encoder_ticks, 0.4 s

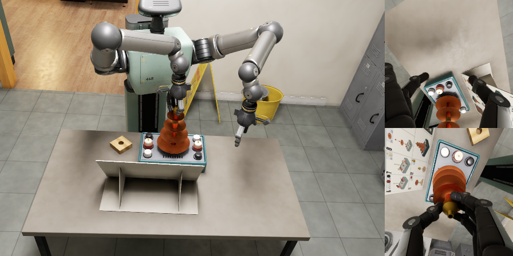R joints 134 11 -96 128 -62 35 31, 303 20 306, 0 1 -100, -100 -6 0, 22, tips 0 -18 145, 23 12 145, 0 22 147, -23 11 145. L joints 133 37 -127 105 -74 30 -78, 521 241 283, 0 0 -100, 66 -75 0, 80, tips 0 50 145, 23 -103 129, 0 -48 146, -23 -103 129. Torso joints 686. Base. Camera 1428 -445 1245, -68 34 -65, 37 93 9
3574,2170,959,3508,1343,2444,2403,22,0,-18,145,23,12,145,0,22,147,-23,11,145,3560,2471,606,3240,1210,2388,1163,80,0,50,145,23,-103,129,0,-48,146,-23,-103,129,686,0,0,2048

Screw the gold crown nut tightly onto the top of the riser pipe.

3542,2169,991,3507,1297,2437,2949,8,0,-8,141,23,13,145,0,8,143,-23,11,145,3560,2471,606,3241,1210,2388,1163,80,0,49,145,23,-103,130,0,-47,147,-23,-104,129,686,0,0,2048
